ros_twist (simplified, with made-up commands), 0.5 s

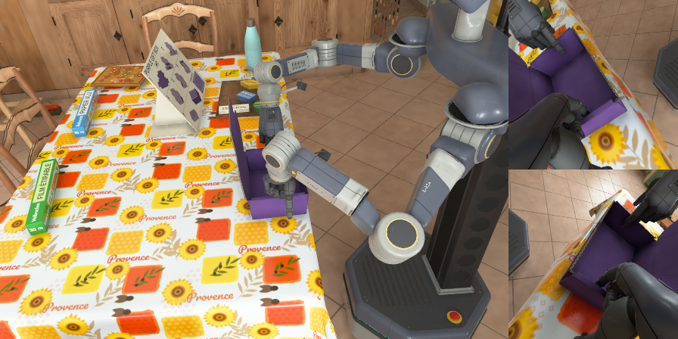R 496 -130 822, 3 -20 -98, -1 98 -20, 49, tips 15 3 125, 15 91 126, 6 43 74, -10 40 66, -21 40 59. L 488 158 828, -1 24 -97, -7 97 24, 50, tips 15 -3 124, 15 -92 125, 6 -44 75, -10 -40 66, -21 -39 59. Base. Camera 535 952 1593, 3 -78 -62, -100 3 -8

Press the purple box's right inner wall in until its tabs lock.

right_twist: {linear: {x: -0.002, y: -0.001, z: 0.001}, angular: {x: 0.00, y: 0.00, z: 0.00}}
right_gripper: {position: 0.051}
right_thumb: {thumb_x: 0.000, thumb_y: 0.000, thumb_z: 0.000}
right_index: {index_x: 0.000, index_y: 0.000, index_z: 0.000}
right_middle: {middle_x: 0.000, middle_y: 0.000, middle_z: 0.000}
right_ring: {ring_x: 0.000, ring_y: 0.000, ring_z: 0.000}
right_little: {little_x: 0.000, little_y: 0.000, little_z: 0.000}
left_twist: {linear: {x: -0.001, y: 0.002, z: -0.039}, angular: {x: 0.00, y: 0.00, z: 0.00}}
left_gripper: {position: 0.049}
left_thumb: {thumb_x: 0.000, thumb_y: 0.000, thumb_z: 0.000}
left_index: {index_x: 0.000, index_y: 0.000, index_z: 0.000}
left_middle: {middle_x: 0.000, middle_y: 0.000, middle_z: 0.000}
left_ring: {ring_x: 0.000, ring_y: 0.000, ring_z: 0.000}
left_little: {little_x: 0.000, little_y: 0.000, little_z: 0.000}
cmd_vel: {linear: {x: 0.000, y: 0.000}, angular: {z: 0.000}}
